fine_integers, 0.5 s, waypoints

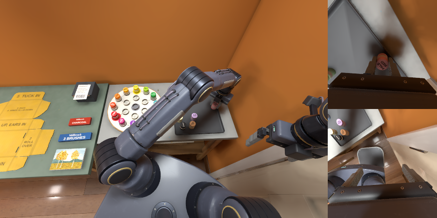R 262 -230 313, 0 0 -100, 0 -100 0, 110. L 575 -89 42, 0 0 -100, -29 -96 0, 31. Base. Head 22 58. Camera 37 24 729, 49 20 -85, 38 -93 0
26163,-22964,31308,-31395,-1,37,11000,57512,-8916,4158,-31061,4685,66,3061,0,0,0,3862,10145

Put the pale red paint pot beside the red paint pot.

26135,-22964,31323,-31406,-1,15,11000,54680,-3105,10767,-31155,4041,1,2102,-16,-3,3,3851,10142
